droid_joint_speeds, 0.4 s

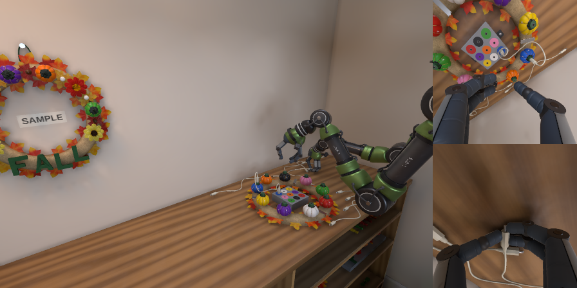R joints -10 29 66 -20 -57 -140, 716 -127 -1, 7 9 -99, -93 38 -3, 6, tips 0 -12 128, 12 10 129, -12 11 130. L joints 3 14 128 -24 -92 -145, 568 289 232, 32 -1 -95, 67 71 22, 30, tips 0 24 145, 12 -23 146, -12 -23 147. Torso joints 612. Base. Camera -93 1071 630, 81 -49 -31, -53 -85 -3

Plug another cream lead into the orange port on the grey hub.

[-0.01, -0.01, 0.10, 0.01, -0.09, -0.02, 1.00, 0.000, 0.000, 0.000, 0.000, 0.000, 0.000, 0.000, -0.003, -0.004, -0.01, 0.03, -0.03, -0.02, -0.04, 0.06, 0.76, 0.000, 0.000, 0.000, 0.000, 0.000, 0.000, 0.000, 0.000, 0.000, 0.000, 0.000, 0.000, 0.000]
